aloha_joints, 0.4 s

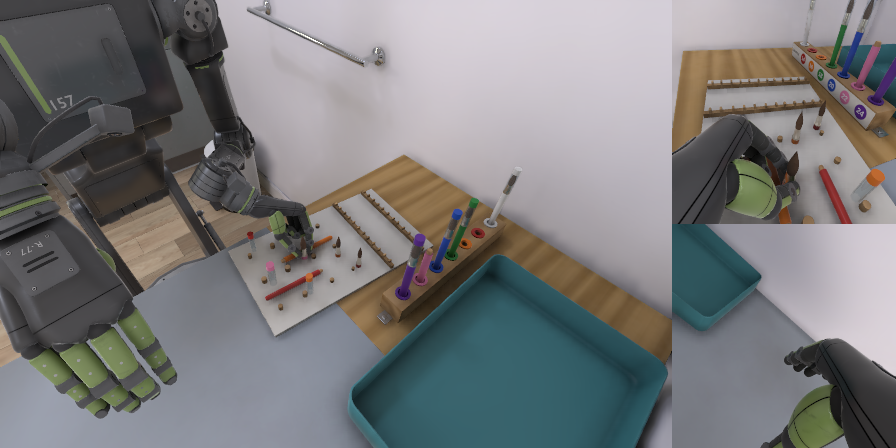R joints 73 34 -57 109 -132 99 -122, 524 -131 244, 0 0 -100, 100 0 0, 96, tips 15 -12 123, 21 106 124, 4 106 125, -13 107 122, -28 104 102. L joints -3 9 -35 121 -46 -93 120, 419 168 32, 66 -11 -74, -16 -99 0, 0, tips 15 -36 124, 16 -58 125, 6 -44 71, -10 -40 63, -21 -40 57. Torso joints 427. Base. Camera 769 -98 570, -48 49 -73, 70 71 2
[-0.053, 0.149, -0.605, 2.112, -0.804, -1.632, 2.091, 0.00, 0.015, -0.036, 0.124, 0.016, -0.058, 0.125, 0.006, -0.044, 0.071, -0.010, -0.040, 0.063, -0.021, -0.040, 0.057, 1.266, 0.598, -0.991, 1.894, -2.299, 1.725, -2.137, 1.00, 0.015, -0.012, 0.123, 0.021, 0.106, 0.124, 0.004, 0.106, 0.125, -0.013, 0.107, 0.122, -0.028, 0.104, 0.102, 0.427, 0.000, 0.000, 0.000]

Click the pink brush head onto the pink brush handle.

[0.083, 0.114, -0.525, 2.157, -0.738, -1.727, 1.931, 0.00, 0.016, -0.046, 0.121, 0.018, -0.048, 0.122, 0.006, -0.044, 0.067, -0.010, -0.040, 0.059, -0.021, -0.040, 0.054, 1.267, 0.598, -0.991, 1.893, -2.299, 1.724, -2.137, 1.00, 0.015, -0.012, 0.123, 0.021, 0.106, 0.124, 0.004, 0.106, 0.125, -0.013, 0.107, 0.122, -0.028, 0.104, 0.102, 0.426, 0.000, 0.000, 0.000]
